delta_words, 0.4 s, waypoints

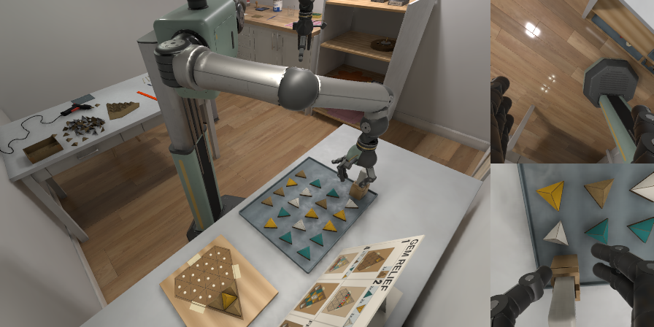R 342 686 630, -4 100 -1, -68 -2 73, 44, tips 0 -31 145, 23 29 147, 0 30 146, -23 99 133. L 246 459 1271, 0 100 0, -26 0 -96, 126, tips 0 76 145, 23 -74 147, 0 -74 147, -23 -74 147. Base. Camera 1653, -5 68 73, 100 7 0

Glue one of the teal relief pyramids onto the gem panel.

R left 37 down 31 away 35 tipaway 1 ccw 18 tipright 1 close 14t500508500i500492500m500493500r500504496 L right 1 down 1 away 3 B500500500
